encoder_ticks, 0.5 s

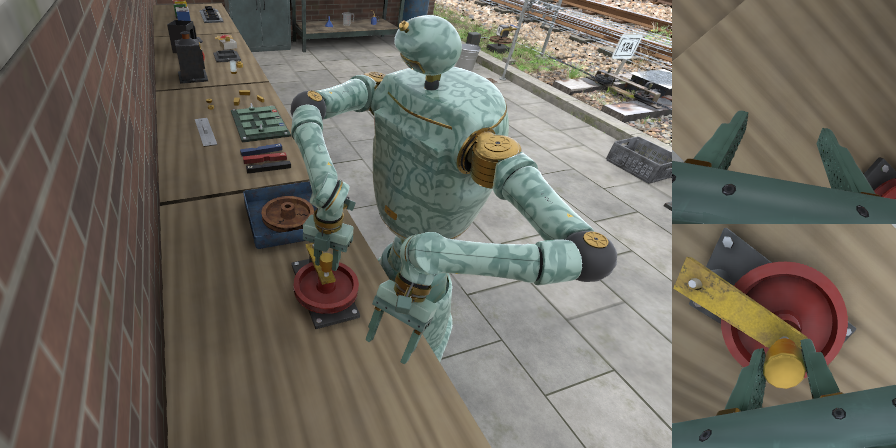R joints 108 -15 -111 66 -97 88 -166, 460 127 121, 0 0 -100, -59 81 0, 35. L joints 86 78 -84 120 -145 89 41, 482 405 133, 41 16 -90, 36 -93 0, 72. Torso joints 303. Base. Camera 855 755 842, -43 -65 -63, -85 53 4
3281,1881,791,2799,945,3044,164,35,3023,2939,1094,3413,393,3060,2516,72,303,0,0,2048

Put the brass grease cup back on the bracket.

3279,1880,788,2795,946,3042,126,25,3023,2939,1094,3413,393,3059,2516,72,303,0,0,2048
